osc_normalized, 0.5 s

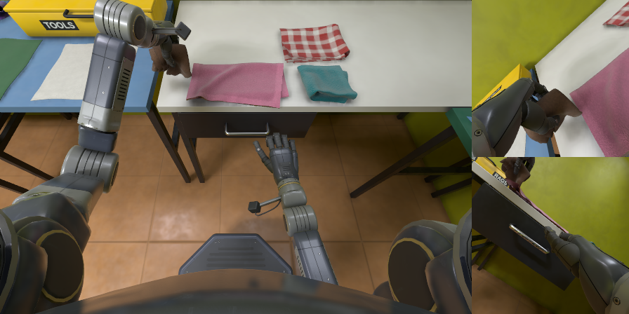R 422 -110 690, 68 8 -73, 72 9 68, 0, tips 65 95 80, 23 80 105, 5 84 111, -13 78 106, -32 69 91. L 647 181 868, 17 -2 -98, -98 9 -17, 24, tips 16 -27 124, 21 -65 125, 4 -65 126, -13 -60 122, -27 -61 109. Base. Head 0 62. Camera 97 0 1285, 47 0 -88, 0 -100 0

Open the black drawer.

[0.179, 0.440, -0.024, 0.079, -0.539, 0.041, 1.00, 0.000, 0.000, 0.000, 0.000, 0.000, 0.000, 0.000, 0.000, 0.000, 0.000, 0.000, 0.000, 0.000, 0.000, 0.000, 0.000, 0.002, 0.000, 0.000, 0.000, 0.000, 0.56, 0.000, 0.000, 0.000, 0.000, 0.000, 0.000, 0.000, 0.000, 0.000, 0.000, 0.000, 0.000, 0.000, 0.000, 0.000, 0.000, 0.000, 0.000, 0.000, 0.000]
